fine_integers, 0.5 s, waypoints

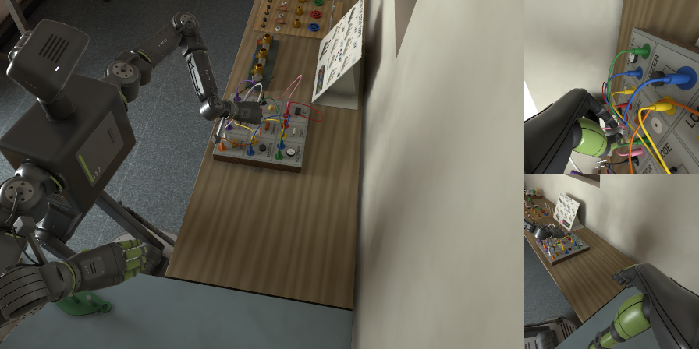R 323 -279 452, -31 38 -87, 77 64 1, 96, tips 15 -12 123, 21 106 124, 4 106 125, -13 107 122, -28 104 102. L 363 479 128, -3 72 -69, -99 -9 -5, 2, tips 17 -34 125, 16 -58 126, 7 -45 64, -10 -43 56, -22 -42 51. Base. Camera 722 -526 1247, -18 56 -81, 94 34 2
32337,-27914,45217,-11274,-24069,-3064,9600,1495,-1206,12306,2111,10567,12423,396,10634,12532,-1253,10671,12162,-2815,10437,10222,36317,47921,12752,-18375,16397,7286,209,1651,-3415,12480,1572,-5772,12607,675,-4475,6357,-982,-4317,5623,-2151,-4150,5119,0,0,0

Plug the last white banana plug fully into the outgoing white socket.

32319,-27911,45222,-11278,-24072,-3059,9600,1492,-1200,12307,2112,10562,12425,393,10631,12533,-1256,10666,12164,-2816,10434,10224,36320,48022,9852,-18606,16960,7508,0,1736,-4341,12231,1686,-4907,12372,662,-4475,6332,-991,-4328,5603,-2111,-4149,5137,-4,10,-1
